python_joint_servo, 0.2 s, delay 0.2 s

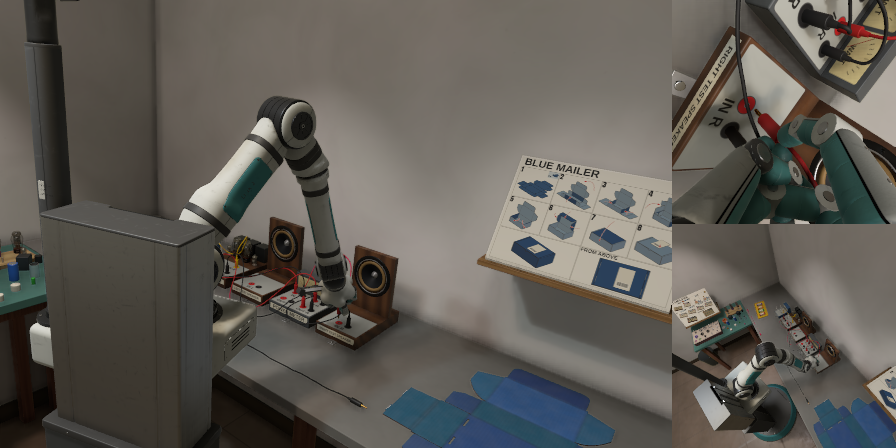R joints 26 34 125 129 27 -121, 599 -162 109, 68 6 -73, 65 -52 55, 21, tips 0 24 110, 7 -5 142, -16 -19 81, -6 5 142, -15 -5 147. Torso joints 704. Base. Camera -720 -542 787, 91 29 -30, 33 -94 9
arm.servo_j([0.452, 0.602, 2.185, 2.255, 0.474, -2.119])
arm.gripper.move(0.021)
arm.move_thumb(0.000, 0.024, 0.110)
arm.move_index(0.007, -0.005, 0.142)
arm.move_middle(-0.016, -0.019, 0.081)
arm.move_ring(-0.006, 0.005, 0.142)
arm.move_little(-0.015, -0.005, 0.147)
torso.move(0.704)
base.move(0.000, 0.000, 0.000)

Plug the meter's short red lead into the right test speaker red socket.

arm.servo_j([0.440, 0.604, 2.173, 2.241, 0.434, -2.100])
arm.gripper.move(0.020)
arm.move_thumb(0.000, 0.028, 0.100)
arm.move_index(-0.003, 0.002, 0.134)
arm.move_middle(-0.012, -0.017, 0.093)
arm.move_ring(0.004, -0.003, 0.134)
